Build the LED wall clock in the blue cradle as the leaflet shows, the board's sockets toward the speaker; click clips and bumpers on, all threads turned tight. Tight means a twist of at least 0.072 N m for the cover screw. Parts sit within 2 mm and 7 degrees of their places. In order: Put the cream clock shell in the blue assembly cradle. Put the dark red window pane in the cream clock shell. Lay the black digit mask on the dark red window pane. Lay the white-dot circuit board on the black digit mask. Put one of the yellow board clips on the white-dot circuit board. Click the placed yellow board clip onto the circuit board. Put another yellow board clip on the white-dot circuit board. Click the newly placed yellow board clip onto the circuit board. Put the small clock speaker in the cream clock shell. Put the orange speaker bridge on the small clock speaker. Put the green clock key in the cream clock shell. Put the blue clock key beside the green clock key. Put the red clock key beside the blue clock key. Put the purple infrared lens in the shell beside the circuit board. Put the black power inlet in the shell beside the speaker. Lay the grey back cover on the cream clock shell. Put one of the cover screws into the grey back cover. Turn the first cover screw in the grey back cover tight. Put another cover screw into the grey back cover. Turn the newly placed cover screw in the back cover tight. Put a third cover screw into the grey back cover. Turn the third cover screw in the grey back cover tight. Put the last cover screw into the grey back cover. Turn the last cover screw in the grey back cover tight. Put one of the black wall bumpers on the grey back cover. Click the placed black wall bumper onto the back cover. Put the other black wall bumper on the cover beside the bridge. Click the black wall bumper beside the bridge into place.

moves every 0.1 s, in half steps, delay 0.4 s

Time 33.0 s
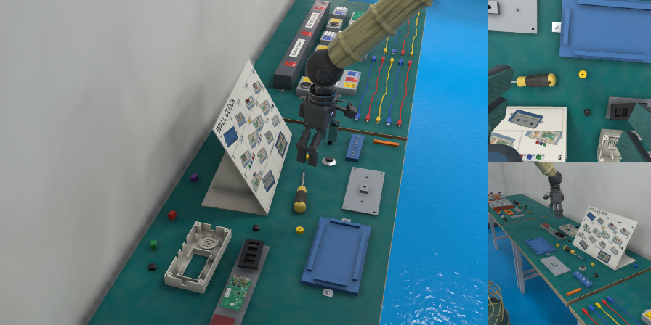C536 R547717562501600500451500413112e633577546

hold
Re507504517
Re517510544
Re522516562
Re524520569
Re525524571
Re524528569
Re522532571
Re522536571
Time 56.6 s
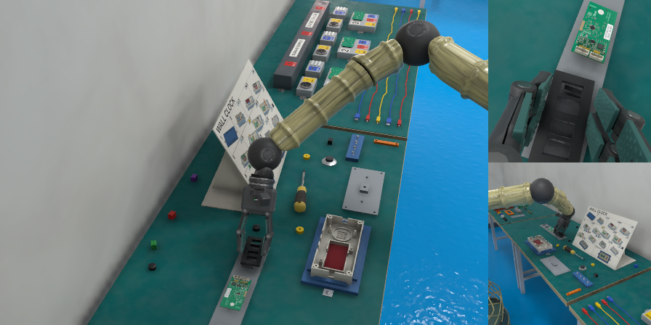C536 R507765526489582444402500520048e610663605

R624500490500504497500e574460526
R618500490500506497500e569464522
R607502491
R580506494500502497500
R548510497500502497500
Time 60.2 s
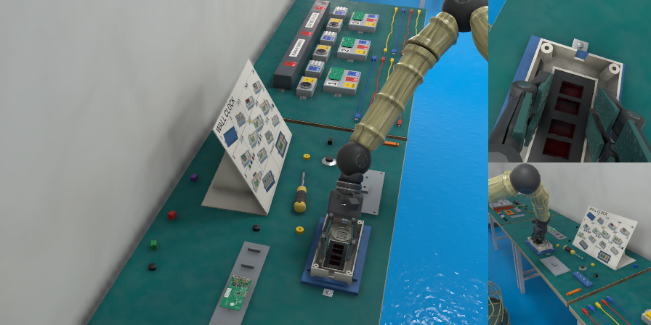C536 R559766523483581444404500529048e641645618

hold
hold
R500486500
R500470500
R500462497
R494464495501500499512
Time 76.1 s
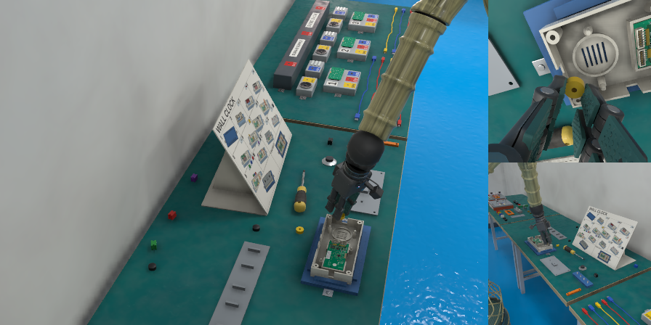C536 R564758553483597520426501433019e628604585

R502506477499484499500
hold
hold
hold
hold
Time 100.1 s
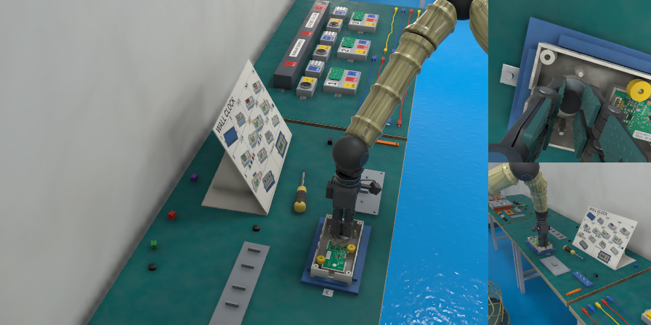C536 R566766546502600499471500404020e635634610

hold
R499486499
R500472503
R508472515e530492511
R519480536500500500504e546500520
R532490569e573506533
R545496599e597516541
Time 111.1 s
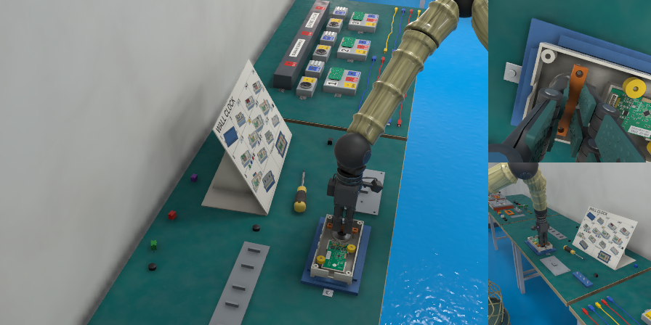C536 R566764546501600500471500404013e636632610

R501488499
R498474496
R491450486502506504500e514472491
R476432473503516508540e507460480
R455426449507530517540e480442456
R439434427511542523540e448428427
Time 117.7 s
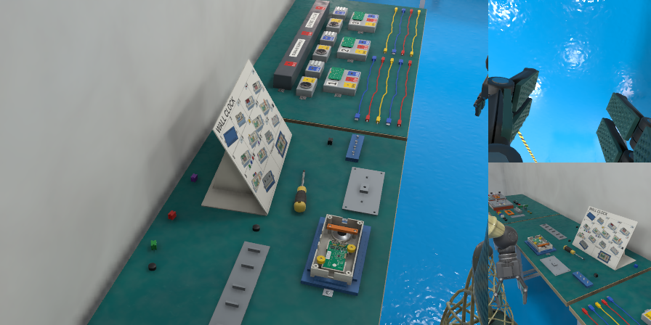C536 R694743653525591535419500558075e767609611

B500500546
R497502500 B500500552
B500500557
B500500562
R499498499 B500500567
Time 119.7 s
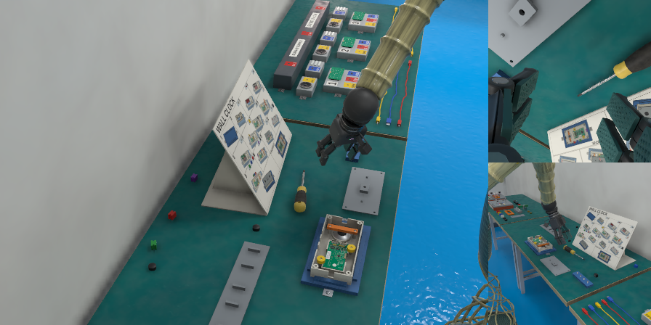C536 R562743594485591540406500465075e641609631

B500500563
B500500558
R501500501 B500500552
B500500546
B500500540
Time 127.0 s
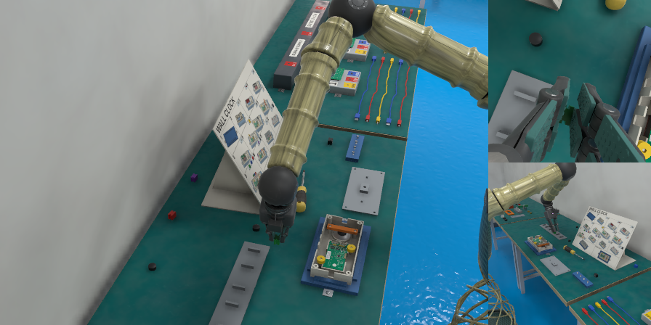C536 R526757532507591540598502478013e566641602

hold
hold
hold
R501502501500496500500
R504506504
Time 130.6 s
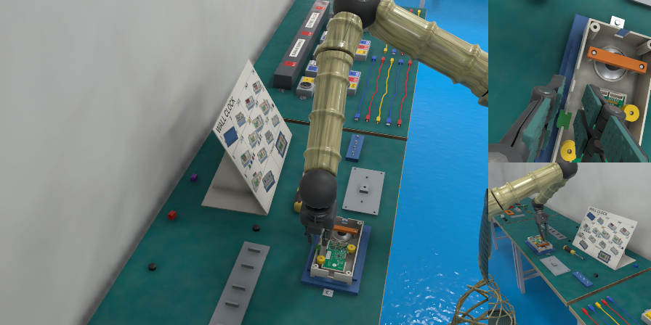C536 R548758534513591539595500468022e569639606

R512500634504554496500e574508601
R513500635504554496500e579510597
R515500637504554496500e583510590
R515500637504552496500e586514584
R513500635504552496500e587518580
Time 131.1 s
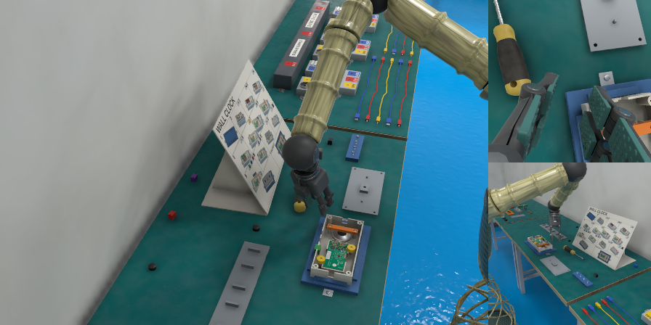C536 R551758566531590531571499430036e584639631

R511498635503554497500e586520572
R512498634501554496500e584522565
R512500634501552496500e583524558
R512500634502552494500e578526551
R512498634502554494500e575528545
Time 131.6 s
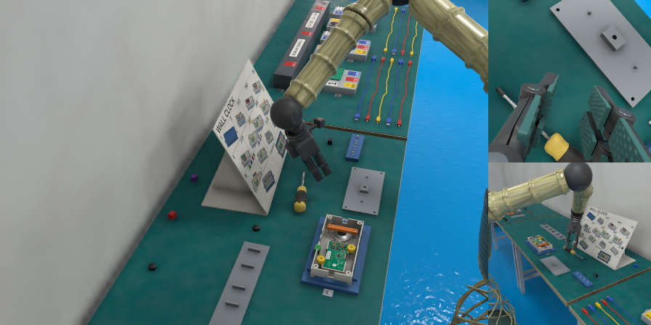C536 R555758603546588513528499404036e607643656

R512498634501554496500e569528540
R510500633498552496500e561528533
R510500633498552496500e555530528
R510500633500554494500e547530523
R510498633498554496500e539528519
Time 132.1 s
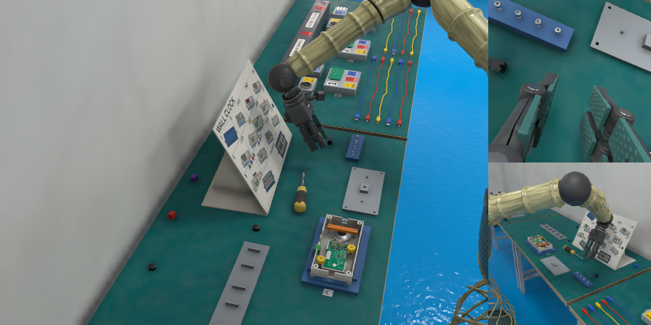C536 R558757640550586487476499403036e630650672

R509498628500552497500e529528515
R498500619500552497500e513528509
R480500600497552497500e490526502
R441498560497552497500e458524492
R400498518499554499500
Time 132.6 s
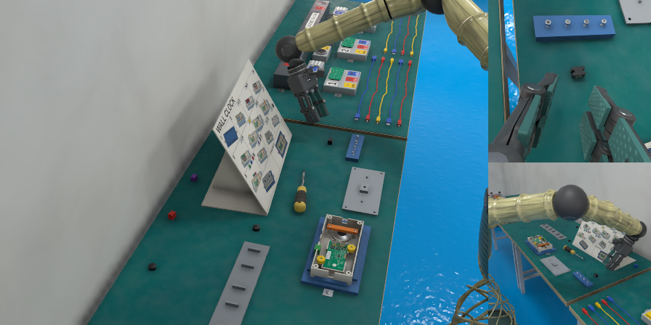C536 R561757677540583461432499427036e644658680

R372496490499554499500
R363496474499552499500
R361506467499552501500e418534472
R369520466499548501500e428548473
R401520473499536501500e446540476
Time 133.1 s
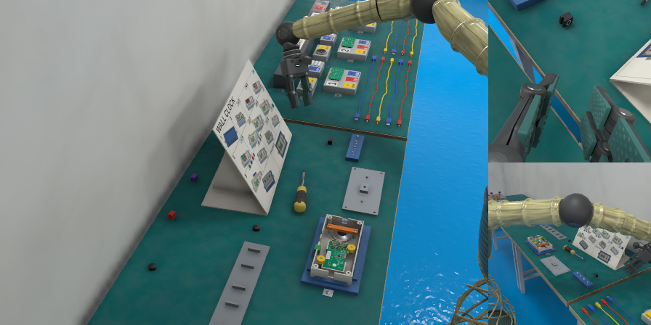C536 R546758696518580443405499470036e638665679

R434514478499524501500
R467508486500512503500
hold
hold
hold
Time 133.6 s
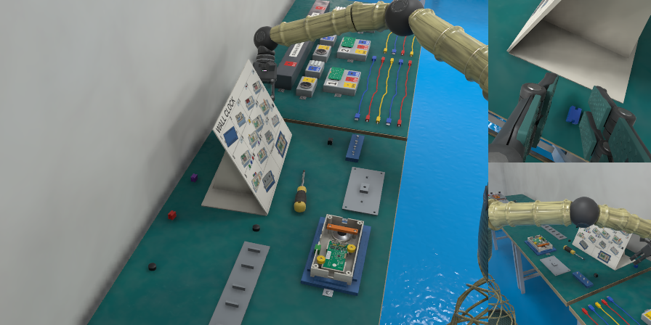C536 R515761691494579439401501510036e619672672

R503504505
hold
hold
R500494492
hold
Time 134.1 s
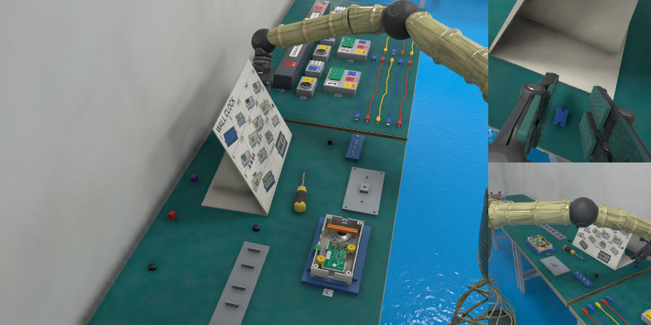C536 R513763691492579439401500513036e616674671

hold
hold
hold
hold
hold
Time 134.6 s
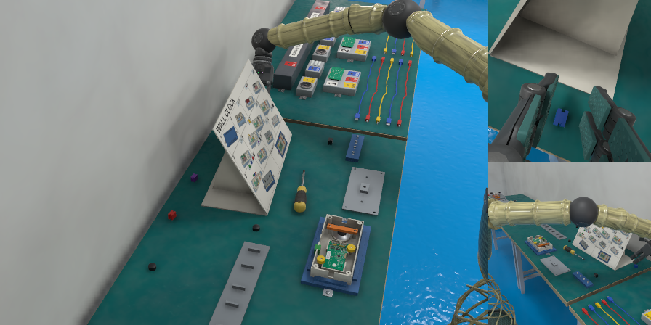C536 R513762690491579439401499513036e617673671

hold
hold
hold
R499500499
hold
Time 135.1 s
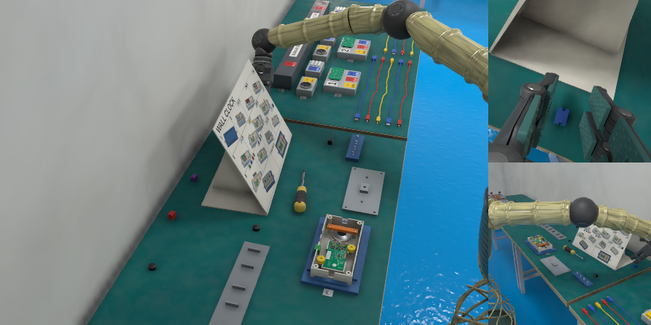C536 R513762690491579439401499513036e616674671

hold
hold
R503504497500502500488
R503512497499504499500
R501522499
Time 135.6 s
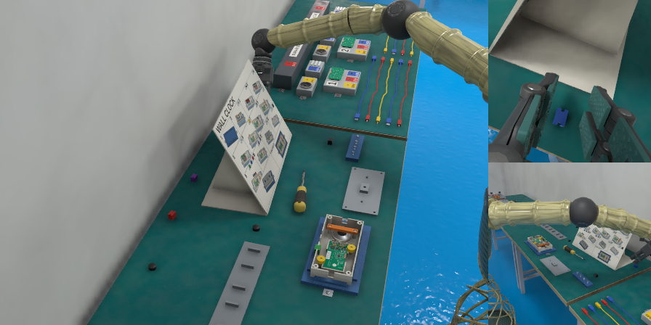C536 R512762690491579439401499513036e616674671

R500526497500502500500
R500522497
R501514499
R501506499
hold
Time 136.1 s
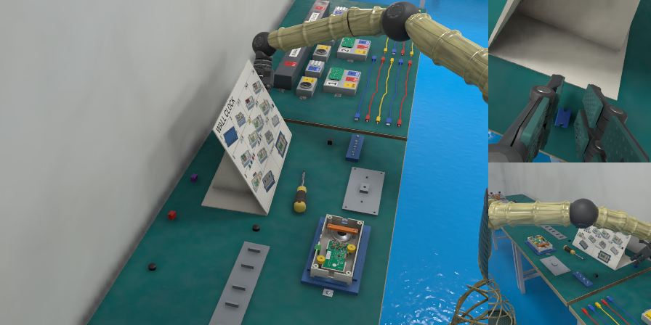C536 R513766690491578439401500515024e616675671

R501498499500500500476
hold
hold
hold
hold
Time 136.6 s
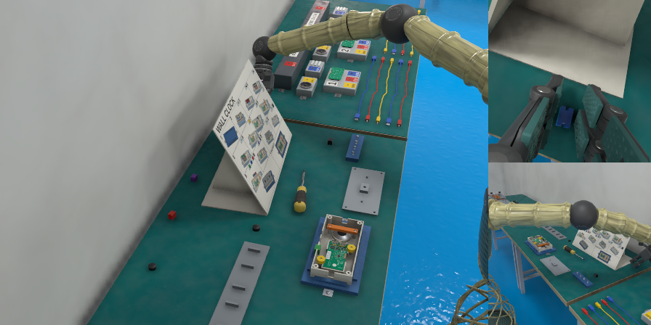C536 R513769690490578439401500515024e616677671

hold
R506484500500496500500
R520466502500492500500
R554448505500480500500
R590442510500464500500
R618456514500452500500e565470529
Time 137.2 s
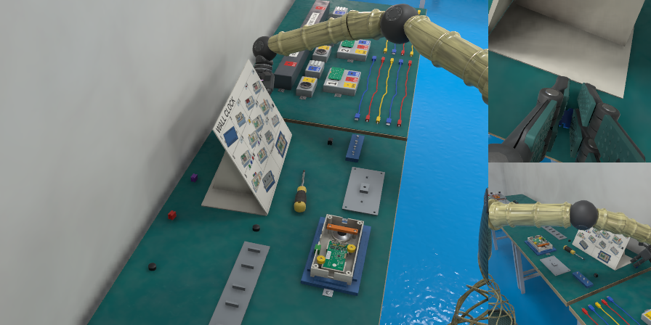C536 R513769690491578439401500515013e616677671

R633478516500446497500e571482528
R634494515500442497500
R628498507499442499500
R604498477500442497500
R569496441501442499500
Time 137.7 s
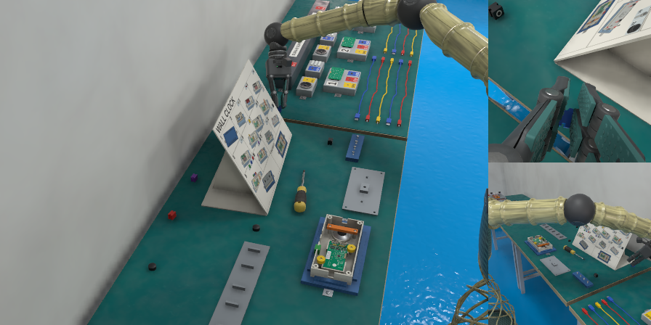C536 R535757693508579439401499486013e628668676

R528496399501442499500e503476497
R501494370500442497500e475480489
R487494355501442499500e456474480
R486494351501442499500e448472475
R487494352500444500500e442476472
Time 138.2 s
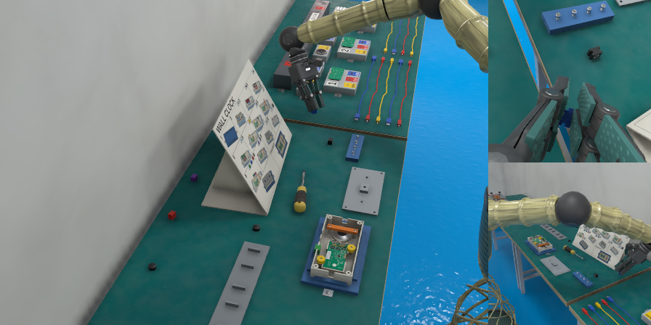C536 R561757688537579451422499438013e644662680

R487498355500444500500e437478468
R488500358500444500500e431480463
R486500362499444499500e424480456
R490504370497446500500e421482451
R493506376497446500500e417480442
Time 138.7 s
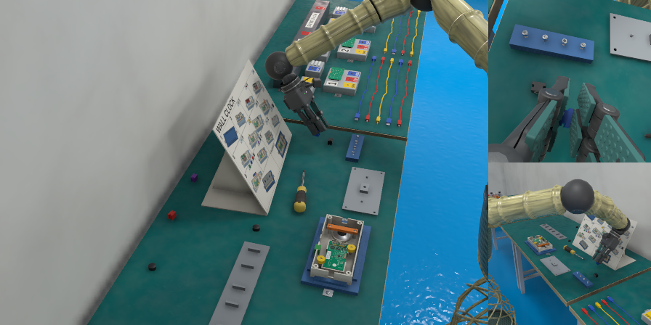C536 R560757651558579478465500406013e633653675

R493504373497446500500e415476433
R488498363500446500500e411478423
R488496358500446500500e409484416
R488498360500444500500e410484406
R488500366499444501500e413484399
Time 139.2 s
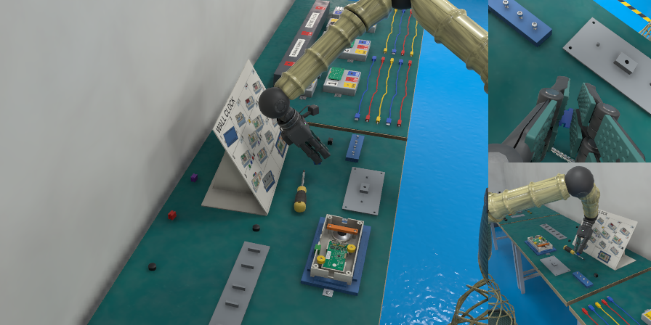C536 R557757614561578511517500402013e611647661

R488500366499446501500e419486393
R488498363500446500500e423492388
R488498363500446500500e428496382
R488500369500446500500e438494383
R490500379497450500500e450496391
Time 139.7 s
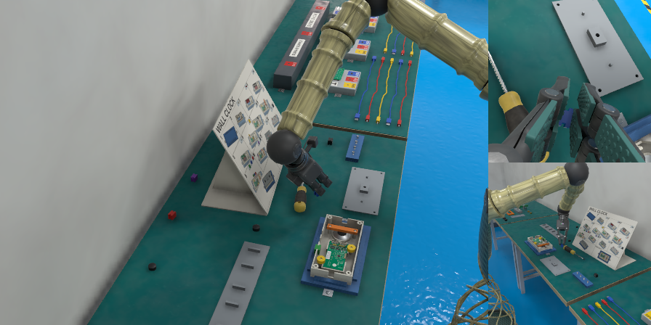C536 R553757576547578540565500424013e586642636

R492500407497464500500e466500418
R494500444499478501500e480502450
R497500476500490500500
R498498493500496500500
hold
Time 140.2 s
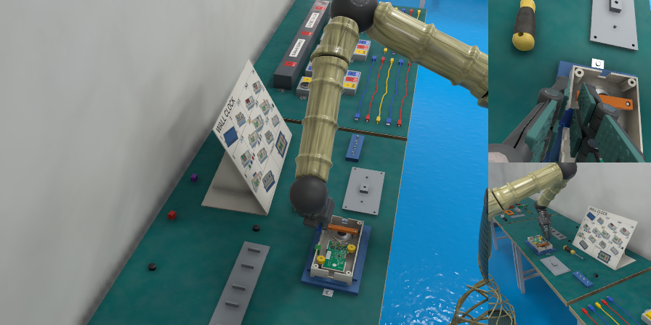C536 R550756541523578558593500464013e567640604

hold
hold
R500500503
R502500504
R502502504
R500502503
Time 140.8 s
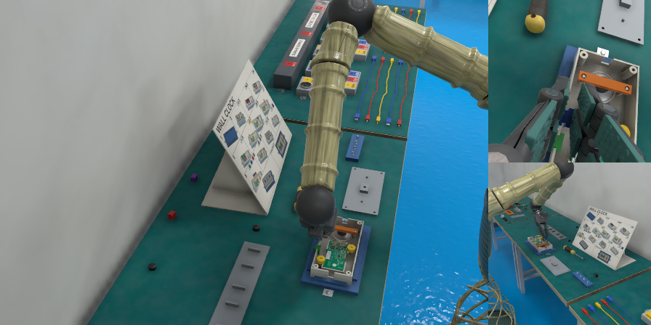C536 R550756536518578559596500471013e564640596

hold
hold
hold
R501502499
R501506499501502501500
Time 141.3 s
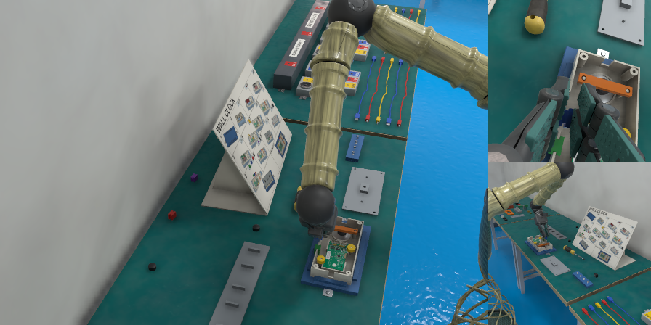C536 R550757537518578559596500471013e565640597

R501508499
R499508499
R500508500
R500506500
hold
R500502500
hold
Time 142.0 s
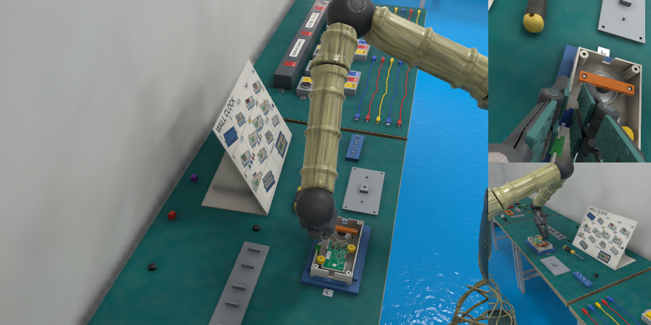C536 R550758537518578560595501470013e564641596

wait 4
R500498497
hold
hold
hold
R501504499
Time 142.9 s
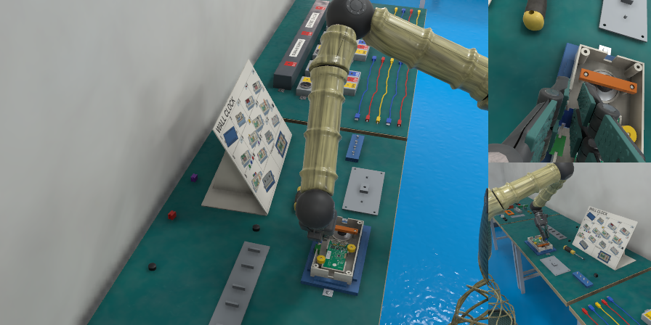C536 R550759537518578560595501470013e564641595

R501506499
R500512500e496514502
R500514500
R500512500
R500508500500500500510
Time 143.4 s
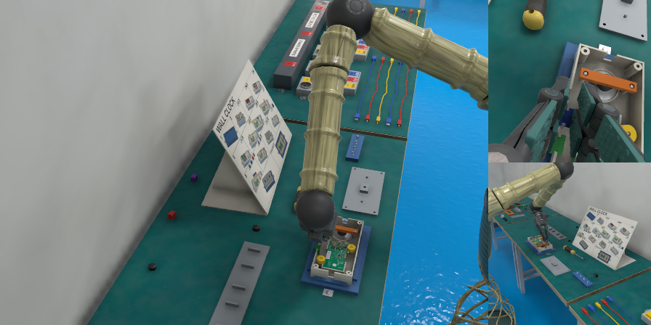C536 R550760536518578560595501470013e564641595

R501504499500500500509
hold
R500500500
hold
hold
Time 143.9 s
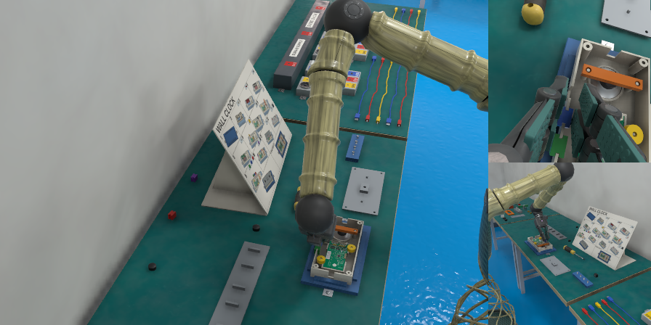C536 R550763537519578560595500470023e563644595

R500488500
R497476500
R486474504499500501500e509486511
R469480510499500501508e508494518
R439488523496500502500e507500522
R410496532493502505500e506508524
R392500537493502505500e503514524
